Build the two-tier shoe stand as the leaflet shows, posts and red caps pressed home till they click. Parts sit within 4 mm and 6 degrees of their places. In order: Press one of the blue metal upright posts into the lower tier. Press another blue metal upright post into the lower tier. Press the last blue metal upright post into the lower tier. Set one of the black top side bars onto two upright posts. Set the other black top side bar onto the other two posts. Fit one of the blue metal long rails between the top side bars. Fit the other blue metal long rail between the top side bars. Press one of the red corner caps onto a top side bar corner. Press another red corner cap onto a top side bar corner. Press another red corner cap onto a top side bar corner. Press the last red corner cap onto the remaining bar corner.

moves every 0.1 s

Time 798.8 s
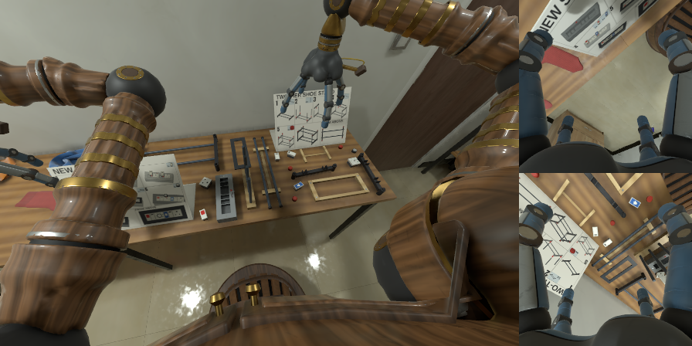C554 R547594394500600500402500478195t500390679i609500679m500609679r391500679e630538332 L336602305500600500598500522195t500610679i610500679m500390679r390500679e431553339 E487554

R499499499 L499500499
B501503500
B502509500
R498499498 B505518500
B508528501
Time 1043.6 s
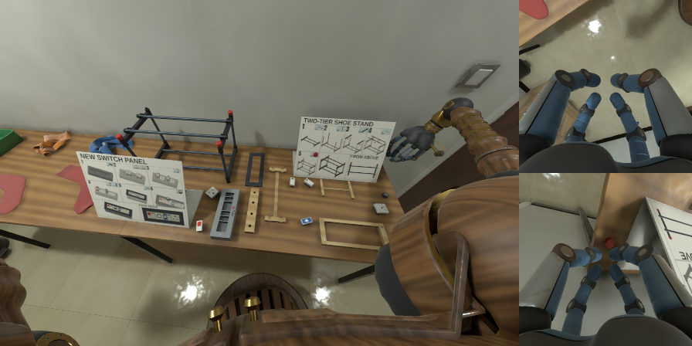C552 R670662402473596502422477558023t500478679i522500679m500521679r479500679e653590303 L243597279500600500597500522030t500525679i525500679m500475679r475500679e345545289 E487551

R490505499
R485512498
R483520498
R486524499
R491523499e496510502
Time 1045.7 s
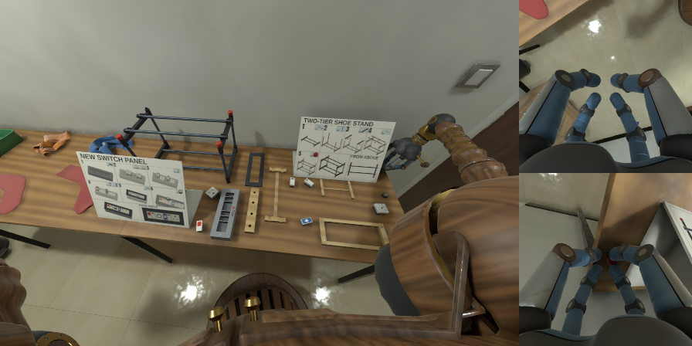C552 R667679402472596502422476558026t500477679i523500679m500523679r478500679e650599303 L243597279500600500597500522030t500525679i525500679m500475679r475500679e345545289 E487551

Rt500497500
hold
hold
hold
R500489499t500501500i499500500m500499500r501500500
R501479499t500505498i493500497m500494497r506500497
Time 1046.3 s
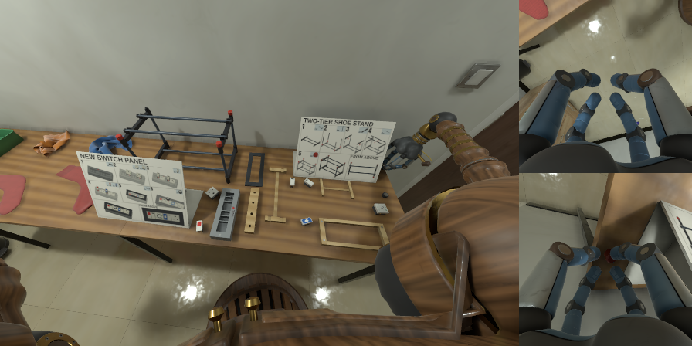C552 R667676402473596503422476558029t500476679i524500679m500525679r476500679e651598302 L243597279500600500597500522030t500525679i525500679m500475679r475500679e345545288 E487551

R504473499t500503500i498500500m500498500r502500500
R506473498t500503499i496500499m500496499r504500499e503484504
R507476499t500507496i490500495m500490495r510500495
R507481498t500501500i499500500m500499500r501500500
R505488498t500504499i495500498m500495498r505500498
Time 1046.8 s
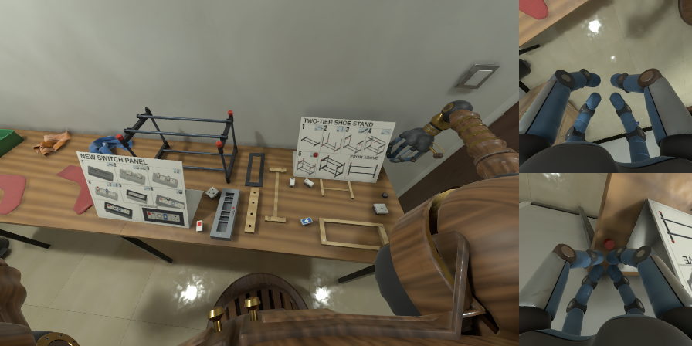C552 R671664402473596503422476558016t500482677i517500676m500517676r483500676e653592302 L243598279500600500597500522030t500525679i525500679m500475679r475500679e345545289 E487551

R504492498t500506497i491500495m500492495r508500495
Rt500497502i505500503m500504503r496500503
R500498499i508500504
hold
R500499499
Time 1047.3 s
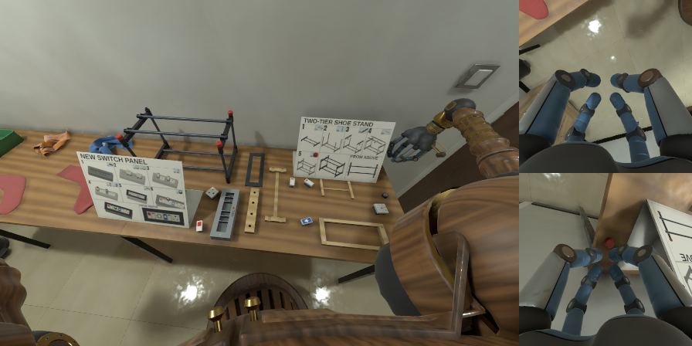C552 R671662402473596502422476558022t500479679i521500678m500521679r479500679e653591302 L243598279500600500597500522030t500525679i525500679m500475679r475500679e345545289 E487551

R499500499t500499500
R493504499r499500500
R487509499
R484516499
R483522499
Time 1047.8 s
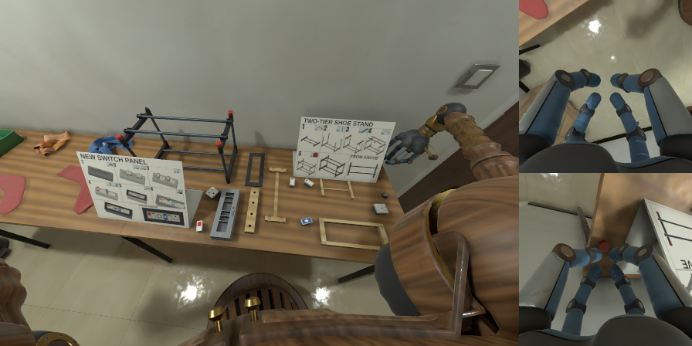C552 R666668402473596502422476558023t500478679i521500679m500521679r478500679e653594301 L243598279500600500597500522030t500525679i525500679m500475679r475500679e345545289 E487551

R488524499e497510501
R495521499e496508503
R499516499e496507504
R499512499e496506504
R500507499
